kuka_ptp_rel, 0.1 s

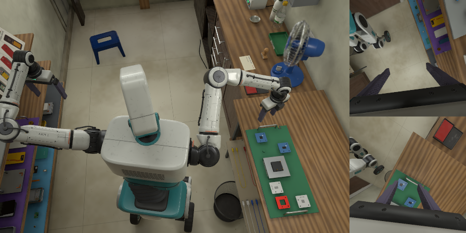R joints 118 -3 104 96 -118 -77 58, 369 -532 972, 0 0 -100, 60 -80 0, 68. L joints 30 118 -15 97 117 -103 -1, 286 540 1099, 0 0 -100, 0 100 0, 128. Torso joints 324. Base. Camera -359 -191 2139, 50 9 -86, 14 -99 -3

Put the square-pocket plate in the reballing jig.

R: PTP_REL {A1 -0.80, A2 0.75, A3 -0.34, A4 2.77, A5 1.73, A6 1.12, A7 1.28}
L: PTP_REL {A1 0.11, A2 0.01, A3 -0.10, A4 0.04, A5 0.00, A6 0.01, A7 -0.01}
